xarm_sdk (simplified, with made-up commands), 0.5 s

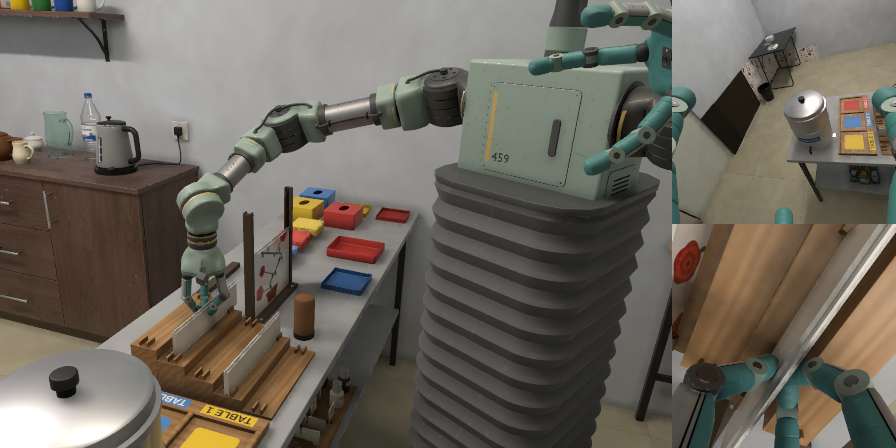R 484 -473 124, 0 0 -100, 50 -87 1, 4, tips 0 -13 145, 4 7 144, -6 7 143. L 422 210 656, 74 -61 -29, -59 -79 15, 142, tips 0 82 147, 71 -41 147, -71 -41 147. Base. Camera 957 450 694, -64 -69 -34, -75 66 4
right.set_servo_cartesian([484.3, -472.7, 124.5, 179.7, -0.1, 30.0])
right.set_gripper_position(21)
right.move_thumb(0.0, -12.8, 145.4)
right.move_index(4.1, 6.6, 143.6)
right.move_middle(-5.5, 6.7, 142.6)
left.set_servo_cartesian([422.0, 210.5, 656.5, 152.2, -70.7, -10.3])
left.set_gripper_position(850)
left.move_thumb(0.0, 82.0, 146.6)
left.move_index(71.1, -41.1, 146.5)
left.move_middle(-71.1, -41.1, 146.5)
base.move(0.0, 0.0, 0.0)

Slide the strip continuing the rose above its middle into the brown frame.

right.set_servo_cartesian([484.7, -472.8, 161.0, 179.6, -0.1, 29.9])
right.set_gripper_position(271)
right.move_thumb(0.0, 24.2, 115.4)
right.move_index(-31.1, -18.2, 100.3)
right.move_middle(28.3, -16.4, 102.7)
left.set_servo_cartesian([422.0, 210.5, 656.5, 152.2, -70.8, -10.3])
base.move(0.1, 0.2, 0.0)
